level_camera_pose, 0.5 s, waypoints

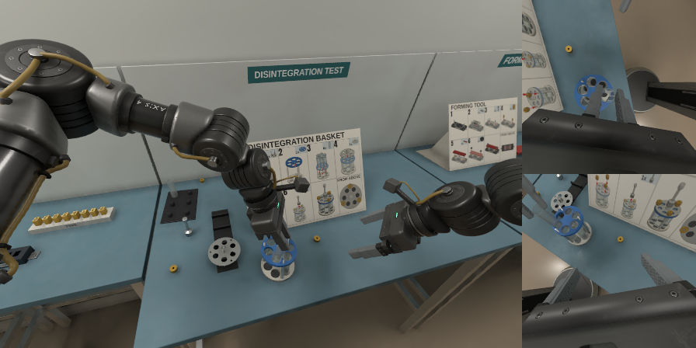R 248 438 337, -52 79 33, 54 0 84, 110. L 56 423 313, 40 91 -8, -18 -1 -98, 23. Base. Camera 584, 0 59 80, 100 0 0
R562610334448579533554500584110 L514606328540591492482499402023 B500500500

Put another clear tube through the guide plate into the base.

L510611329555583490482500402000
